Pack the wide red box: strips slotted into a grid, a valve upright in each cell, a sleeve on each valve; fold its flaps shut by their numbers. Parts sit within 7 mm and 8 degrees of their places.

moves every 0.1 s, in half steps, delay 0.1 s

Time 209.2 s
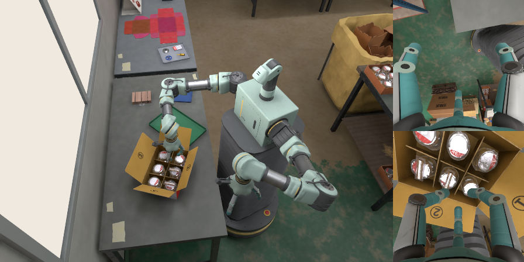C552 R463834473500600500540500592041t500471647i525514647m475514647e462776544 L538777380500600500456500590142t500582647i571459647m429459647e604736362

R485446628500532500500
R484462633500532500500
R485476638500532498500
R483488639500532498500
R483496639500532500500
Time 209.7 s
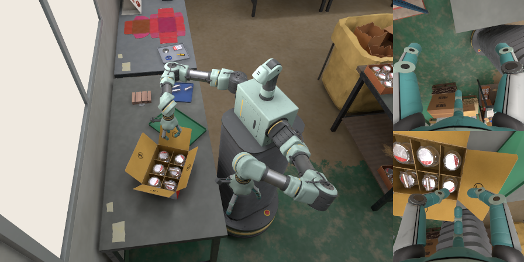C552 R460823499500600500560501580041t500471647i525514647m475514647e466770570 L538777380500600500456500590142t500582647i571459647m429459647e604736362

R483504639502532500500
R485508640502530500500
R483510639502530500500
R483512637500530500500
R483512637500532500500
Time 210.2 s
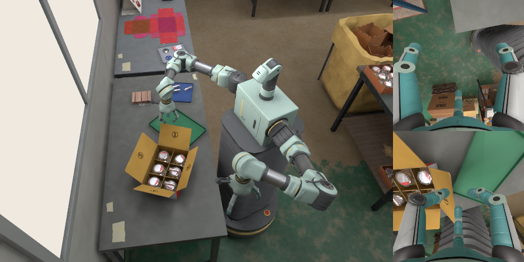C552 R455824529500600500577500564041t500471647i525514647m475514647e478770596 L538777380500600500456500590142t500582647i571459647m429459647e604736362

R485512638500532500500
R485512640502532500500
R485510638502532500500
R485510638502532500500
R483510637500532500500
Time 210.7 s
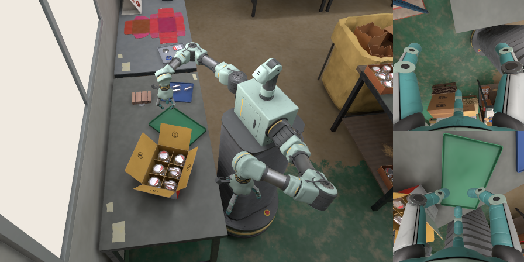C552 R451827558500600500590500544041t500471647i525514647m475514647e494771614 L538777380500600500456500590142t500582647i571459647m429459647e604736362

R483512637500532500500
R483514637500532500500
R486520636502532500500
R486524636502532500500
R487532632502532500500
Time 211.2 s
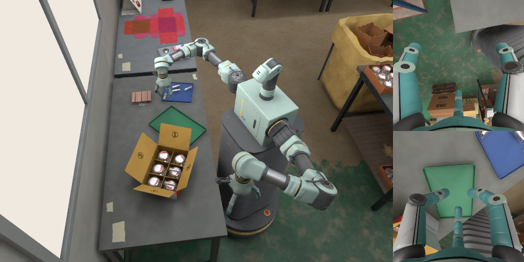C552 R447830587500600499598500522041t500471647i525514647m475514647e508770623 L538777381500600500456500590142t500582647i571459647m429459647e604736362

R485540630500532502500
R486552626502530502500
R487564620502530502500
R490578606502528500500
R491594590502526500500
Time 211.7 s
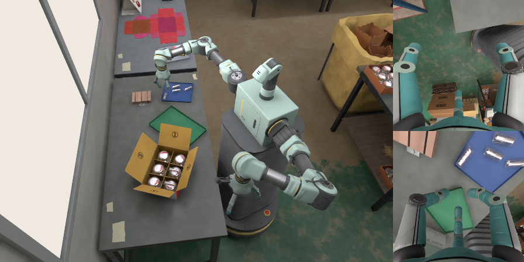C552 R443840614500600500600500499041t500471647i525514647m475514647e512770626 L538777381500600500456500590142t500582647i571459647m429459647e604736362

R493600568502520500500
R497598546502514502500
R499580524502508502500
R502558511
R504534503
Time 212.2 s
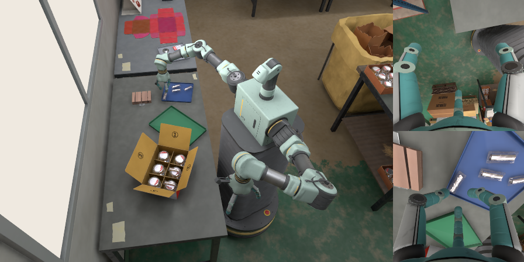C552 R441861629500600500599500485041t500471647i525514647m475514647e506774622 L538777381500600500456500590142t500582647i571459647m429459647e604736362

R504514501
R502502500500500500500
hold
hold
hold
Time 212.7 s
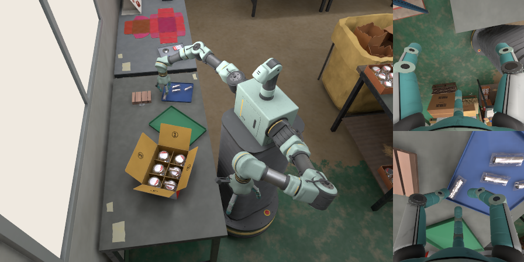C552 R441866629500600500599500484041t500471647i525514647m475514647e504776621 L538777381500600500456500590142t500582647i571459647m429459647e604736362

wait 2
R505496497
R505496495
hold
R503496496
hold
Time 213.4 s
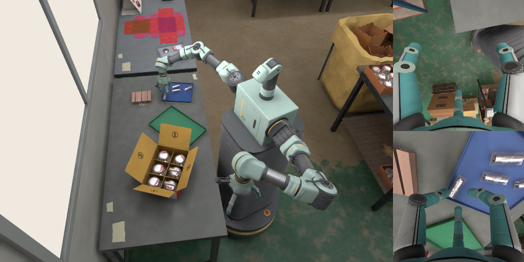C552 R441866629500600500599500484041t500471647i525514647m475514647e504775621 L538777381500600500456500590142t500582647i571459647m429459647e604736362

hold
R503506496t500499500i501501500m499501500
R505518497
R507536497500498500500
R509546498
R511542496
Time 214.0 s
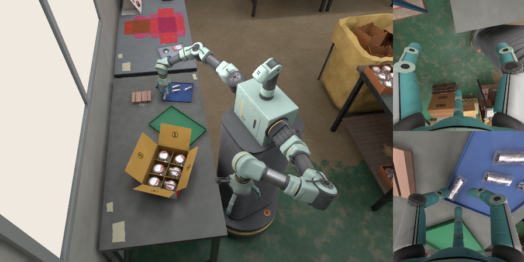C552 R442870628500600500599500485043t500470647i525515647m474515647e504776620 L538777381500600500456500590142t500582647i571459647m429459647e604736362

R515528495
R519512496
R525502497
R527500495
R525500495
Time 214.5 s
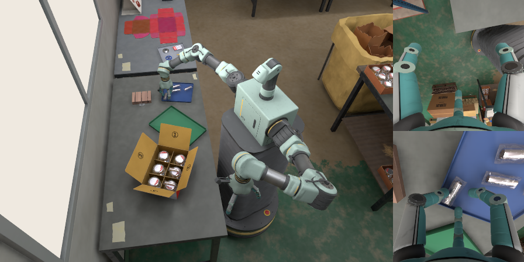C552 R445875628500600500599500485044t500470647i525515647m474515647e503778620 L538777381500600500456500590142t500582647i571459647m429459647e604736362

R513502498
R498504500
R492510500
R492512500
hold
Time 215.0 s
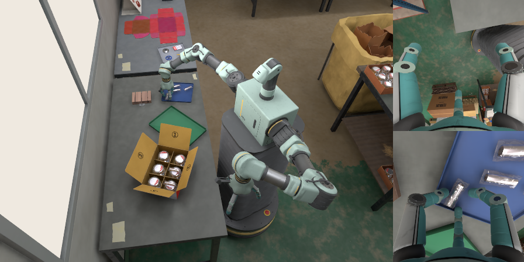C552 R446877627500600500599500485044t500470647i525515647m474515647e504778621 L538777381500600500456500590142t500582647i571459647m429459647e604736362

R500502500
hold
hold
Ri501500500
hold
Rt500509500i493495500m507496500
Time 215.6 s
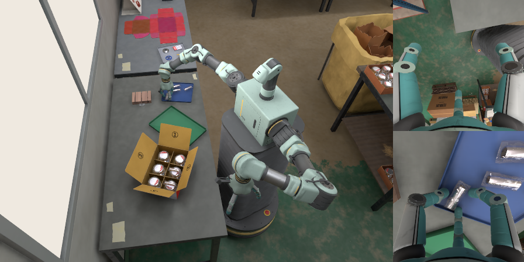C552 R445878628500600500599500485044t500470647i526515647m474515647e503779620 L538777381500600500456500590142t500582647i571459647m429459647e604736362

Rt500503499i497498499m502499499
Rt500506498i492495497m508496497
Rt500509496i489493495m511493495
Rt500510496i489493495m511493495
Rm508494497
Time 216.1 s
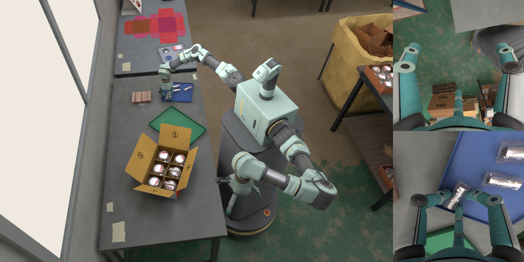C552 R445878628500600500599500485027t500475646i516511644m483512644e503779620 L538777381500600500456500590142t500582647i571459647m429459647e604736362

Rt500510497
Ri497495499
hold
hold
R502488500
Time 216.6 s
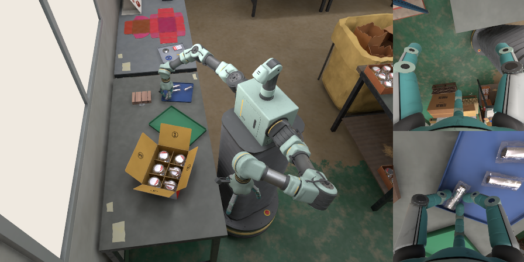C552 R445877628500600500599500485021t500476646i512510643m488511643e503778620 L538777380500600500456500590142t500582647i571459647m429459647e604736362

R502474498
R503448496500498500500
R502422490500494500500
R503396476500488502500
R502382458500480502500
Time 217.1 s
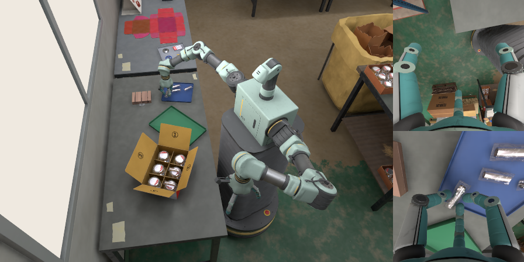C552 R445869627500600500599500487021t500476646i512510643m488511643e506776622 L538777381500600500456500590142t500582647i571459647m429459647e604736362

R500380435500474500500
R500386416500470500500
R497400400500468500500
R497414387500468500500
R497426377500468498500
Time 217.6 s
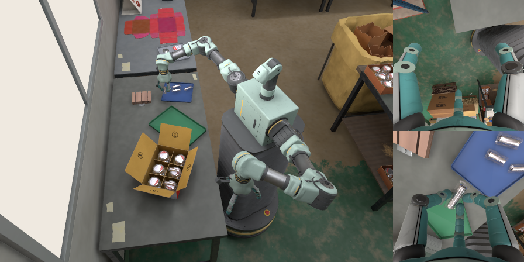C552 R445846611499600500600501507021t500476646i512510643m488511643e512770626 L538777381500600500456500590142t500582647i571459647m429459647e604736362

R499436371498466498500
R499446367498466500500
R500452365500466500500
R498458361500468500500
R498464361500468500500
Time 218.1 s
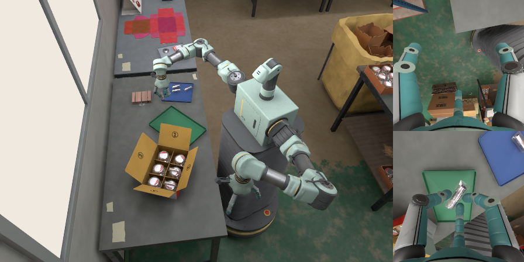C552 R444834584500600500595500531021t500476646i512510643m488511643e506771622 L538777381500600500456500590142t500582647i571459647m429459647e604736362

R498468361498466500500e423512444
R498470361500466500500e422506438
R499468359500466500500
R499468359500468500500
R499470359498468500500
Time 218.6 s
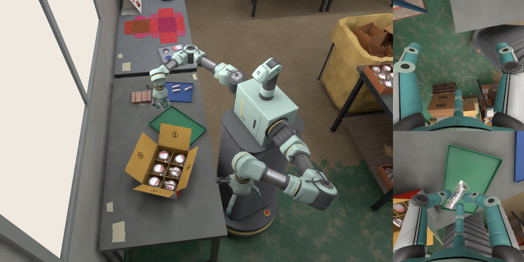C552 R444827554500600500585500553021t500476646i512510643m488511643e490773610 L538777380500600500456500590142t500582647i571459647m429459647e604736362

R498470361498466500500
R498470361500466500500
R498470361500466500500
R498474361500468500500
R498478361498468500500
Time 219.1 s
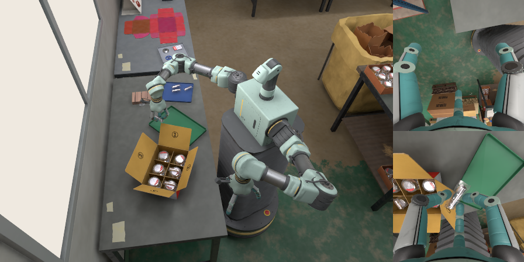C552 R443822524500600500569500572021t500476646i512510643m488511643e474772590 L538777380500600500456500590142t500582647i571459647m429459647e604736362

R499486359498466502500
R499494359500466502500
R498508361500466502500
R498522365500468500500
R498546373498468500500
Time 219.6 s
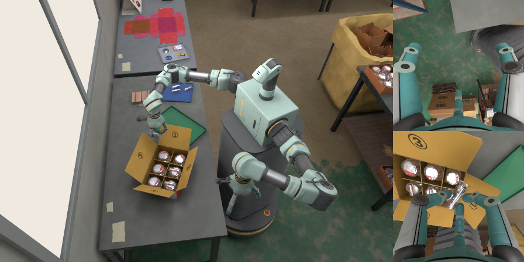C552 R442821494500600500549500587021t500476646i512510643m488511643e464770564 L538777380500600500456500590142t500582647i571459647m429459647e604736362

R498568384498468500500
R500592404498470502500
R500606427500474502500
R501610455500482502500
R501600476500488502500
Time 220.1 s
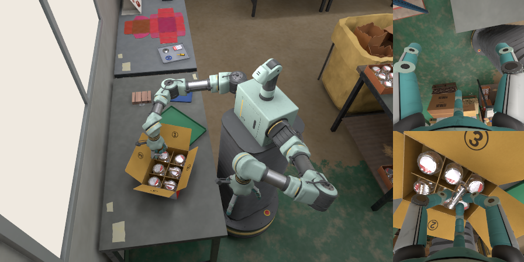C552 R442838472500600500529500596021t500476646i512510643m488511643e462778541 L538777380500600500456500590142t500582647i571459647m429459647e604736362

R502576492498494502500
R502550498
R502524500
hold
R502500502
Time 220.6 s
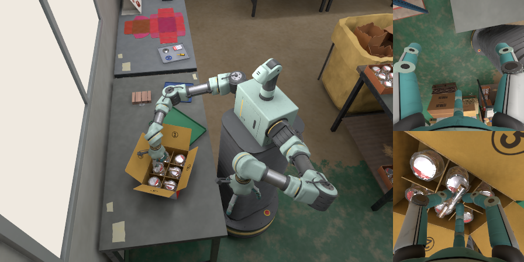C552 R442851470500600500526500597021t500476646i512510643m488511643e464787537 L538777380500600500456500590142t500582647i571459647m429459647e604736362

hold
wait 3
R501498506e501508494
hold
R501498506
R501498504
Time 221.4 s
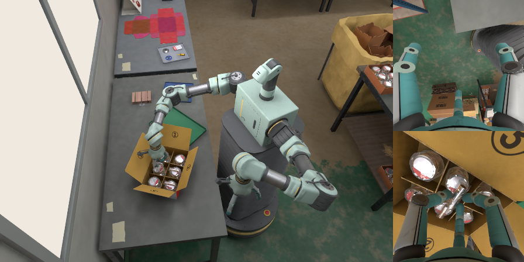C552 R442852470500600500526500597021t500476646i512510643m488511643e464788538 L538777380500600500456500590142t500582647i571459647m429459647e604736362

hold
hold
R501502504
R501510504
R501524504
R502534502502498498500
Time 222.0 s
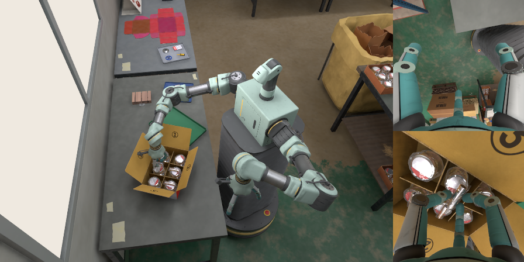C552 R442852470500600499526501597021t500476646i512510643m488511643e464789538 L538777380500600500456500590142t500582647i571459647m429459647e604736362

R502538502
R502536502
R501528504
R502520502
R502510502498500502500
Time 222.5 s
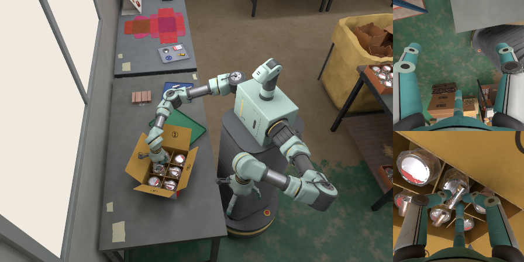C552 R442860470501600501525499597021t500476646i512510643m488511643e465793537 L538777380500600500456500590142t500582647i571459647m429459647e604736362

R502504502
hold
hold
hold
Rt500506498i502497500m498497501
Rt500500499i508501502m492501502
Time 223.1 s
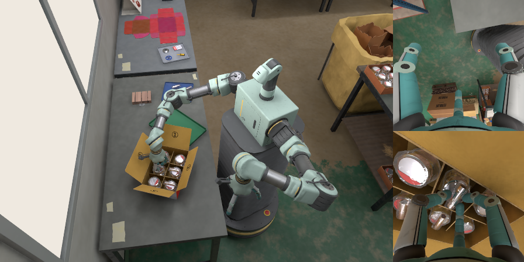C552 R442862470500600500525500597021t500476646i512510643m488511643e465794537 L538777380500600500456500590142t500582647i571459647m429459647e604736362

Rt500496500i512503503m488503503
Rt500496500i512503503m488503503
Rt500496500i510503502m491503502
Rt500498500i504502501m497502501
Ri501501500m500501500
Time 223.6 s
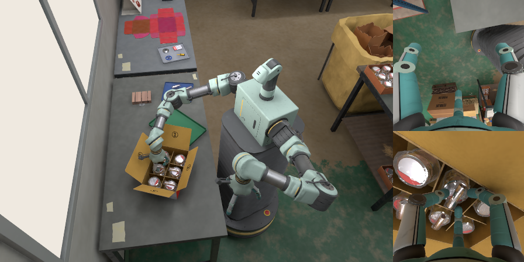C552 R442862470500600500525500597042t500471646i525514647m475514646e465794537 L538777380500600500456500590142t500582647i571459647m429459647e604736362

R502496502t500501500i499500500m501500500
R502488502
R502474502500502500500
R501454504500504500500
R502434509500508500500
R503408517500516500500
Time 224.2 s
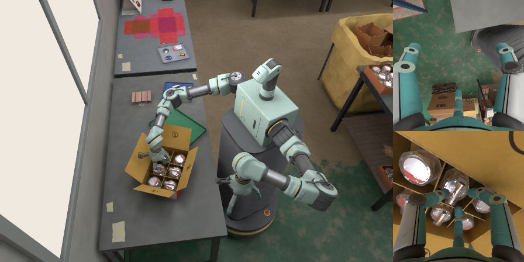C552 R442857470500600500526500597041t500472646i525514647m475515646e465792537 L538777380500600500456500590142t500582647i571459647m429459647e604736362

R504388529500526500500
R507380548500536500500
R509386569500542500500e494450562
R511402590500546498500e499460577
R512418604500548498500
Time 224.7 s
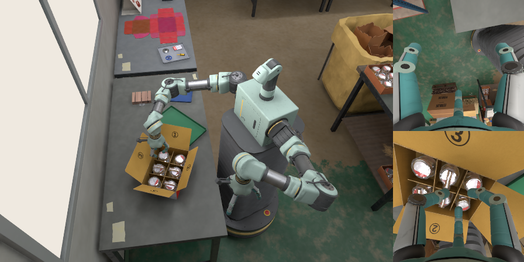C552 R443835479499600500547500588041t500472646i525514647m475515646e462780546 L538777380500600500456500590142t500582647i571459647m429459647e604736362

R514438617500548498500
R515454623500548500500
R516470629500548500500
R515480631500548500500
R517492634500548498500
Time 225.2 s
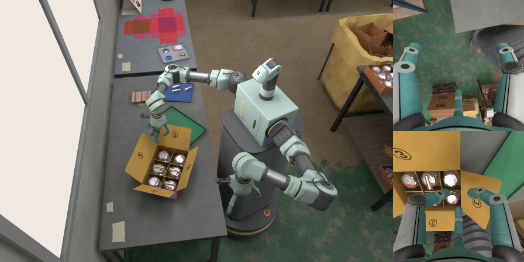C552 R445824504499600499575501567041t500472646i525514647m475515646e465775568 L538777380500600500456500590142t500582647i571459647m429459647e604736362

R515498631500548498500
R515506631500548498500
R515510631502548500500
R517512632502548500500
R517512632502548500500
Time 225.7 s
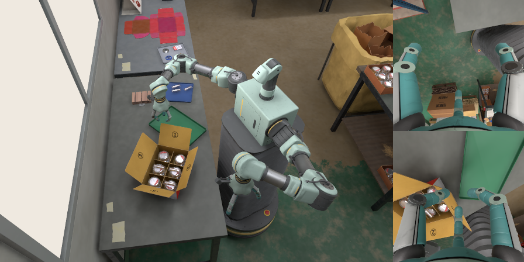C552 R448825532500600500593500536041t500472646i525514647m475515646e476776593 L538777380500600500456500590142t500582647i571459647m429459647e604736362

R517512632500548500500
R515512631500548500500
R515512631500548500500
R518512630500548498500
R518510630500548500500
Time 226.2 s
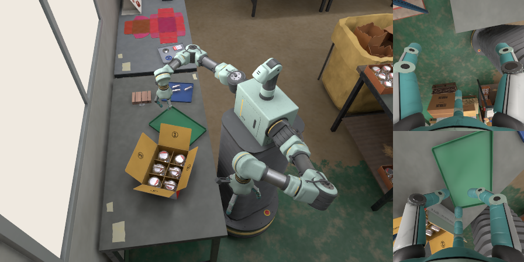C552 R450828559500600500600500502041t500472646i525514647m475515646e493774613 L538777380500600500456500590142t500582647i571459647m429459647e604736362

R518510630500548500500
R518510630502548500500
R517512632502548500500
R518512630502548500500
R515512631500548500500
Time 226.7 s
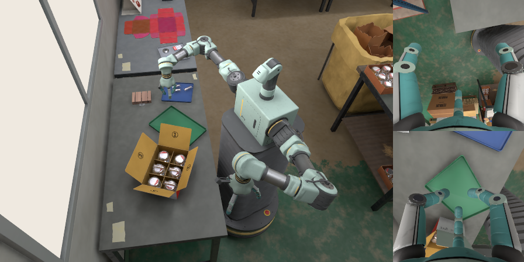C552 R453831587500600500594500466041t500472646i525514647m475515646e511768625 L538777381500600500456500590142t500582647i571459647m429459647e604736362

R516514629500548500500
R516516629500548500500e546486517
R518520628502548500500e540492514
R516524627502548500500e533498510
R516530625502548500500e523500507
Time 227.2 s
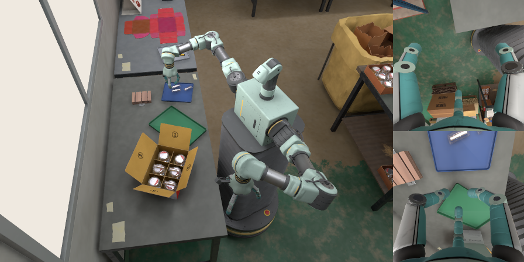C552 R456835615501600500577499436041t500472646i525514647m475515646e523764630 L538777381500600500456500590142t500582647i571459647m429459647e604736362

R516538625502548500500e511506504
R517548622502546500500
R516558615500546500500
R514576605500542502500
R513590592502536500500
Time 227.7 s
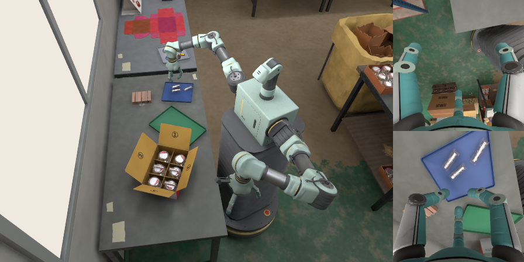C552 R458845641501600499550499414041t500472646i525514647m475515646e525765631 L538777381500600500456500590142t500582647i571459647m429459647e604736362

R509594569502526500500
R508588544502516500500
R506566524
R504544511
R504522503
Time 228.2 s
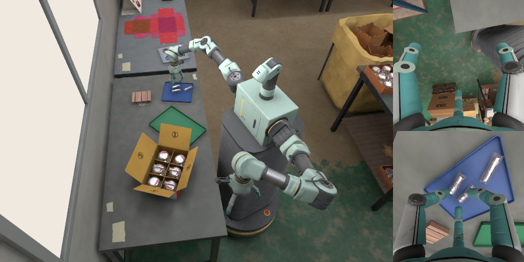C552 R460864653501600499536499407041t500472646i525514647m475515646e517771628 L538777381500600500456500590142t500582647i571459647m429459647e604736362

hold
hold
hold
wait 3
R503496496
R503496494
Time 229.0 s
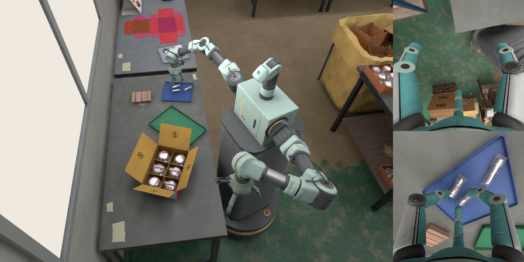C552 R460866653500600500536500407041t500472646i525514647m475515646e515772627 L538777381500600500456500590142t500582647i571459647m429459647e604736362

hold
hold
hold
R502504498t500498500i501501500m499500500
R502514498
R504530499
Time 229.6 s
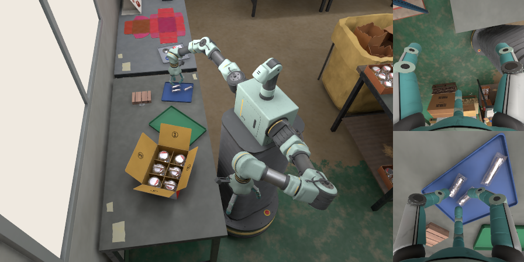C552 R460866652500600500536500407041t500471646i525514647m475514646e515772627 L538777381500600500456500590142t500582647i571459647m429459647e604736362

R504542499
R504544499
R502540498
R504532501
R504524501
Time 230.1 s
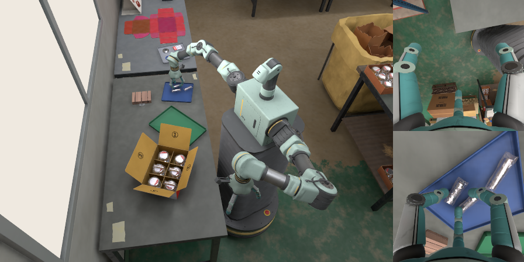C552 R460874652500600500536500407043t500470646i526515647m475515646e511775625 L538777381500600500456500590142t500582647i571459647m429459647e604736362

R504512501
hold
hold
hold
Rt500508500i493496500m507496500
Rt500511500i490494500m509495500
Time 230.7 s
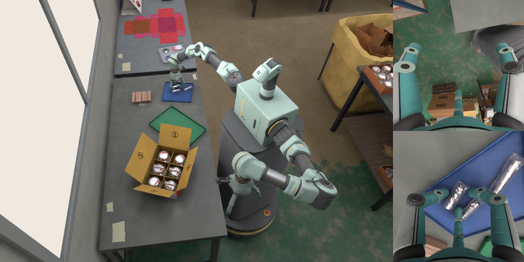C552 R460878652500600500536500407043t500470646i526515647m475514646e509777623 L538777381500600500456500590142t500582647i571459647m429459647e604736362

Rt500501500i498499500m502499500
Rt500503498i496497498m504497498
Rt500507496i493494495m507494495
Rt500510496i491493495m509493495
Rt500508497i492494496m508494496
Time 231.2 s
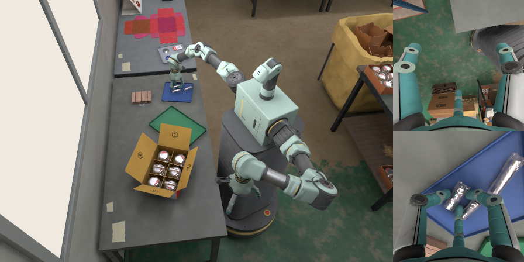C552 R460878652500600500536500407030t500475646i518512645m482512645e509777623 L538777381500600500456500590142t500582647i571459647m429459647e604736362

Rt500509497i494494497m506494497
hold
Rt500510497
hold
hold
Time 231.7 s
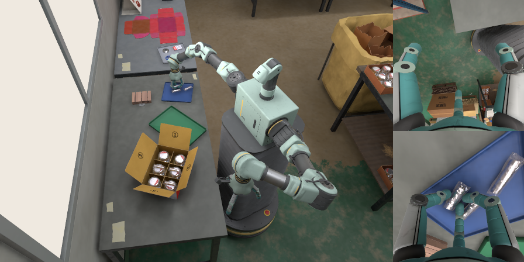C552 R460878652500600500536500407021t500475646i512510643m488510642e509777623 L538777381500600500456500590142t500582647i571459647m429459647e604736362

R502488498
R502476498500498502500
R501450494500496502500
R502426490500490500500t500509497i497495499m504495499
R501402476500480500500e558466528
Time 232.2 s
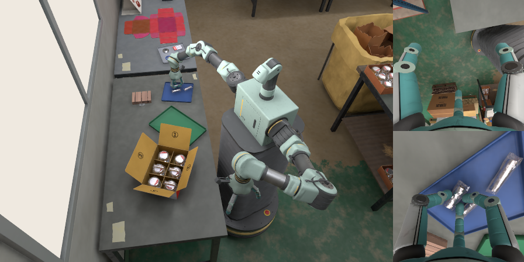C552 R460875652500600500537500407019t500477646i511510643m489510642e511775625 L538777381500600500456500590142t500582647i571459647m429459647e604736362

R501390462500468500500e564468529
R499392445500458500500t500509497i496494498
R498402435500454500500
R497418422500452500500
R496430414500452500500
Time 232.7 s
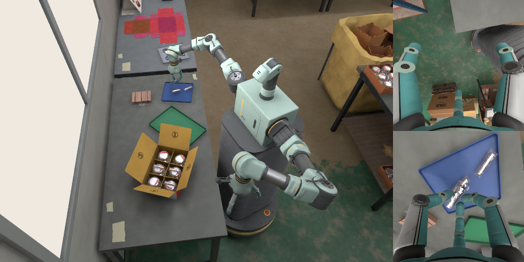C552 R460854644500600500557500418017t500478646i510510644m490510643e523768630 L538777381500600500456500590142t500582647i571459647m429459647e604736362

R496438405500452500500
R499446402500452500500
R500454396500452500500
R500460394500452500500
R501464392500452500500
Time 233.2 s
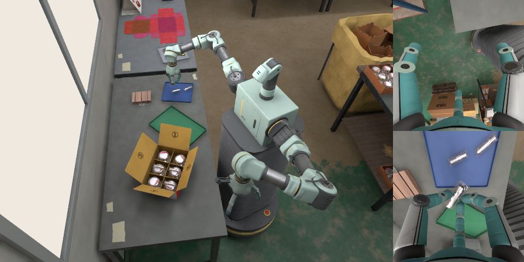C552 R459841624500600500582500443017t500478646i509510644m491510643e527764631 L538777381500600500456500590142t500582647i571459647m429459647e604736362

R501468392498452500500e477508493
R503472391498452500500e473516493
R503474391498452500500e467516490
R503478391500452500500
R503480391500450500500
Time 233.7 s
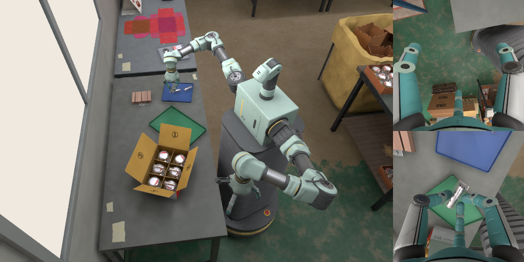C552 R459835601500600500597500475017t500478646i509510644m491510643e522765630 L538777381500600500456500590142t500582647i571459647m429459647e604736362

R503480391500450500500
R505480391500452500500
R505480389498452500500
R507480389498452500500
R507480389498452500500
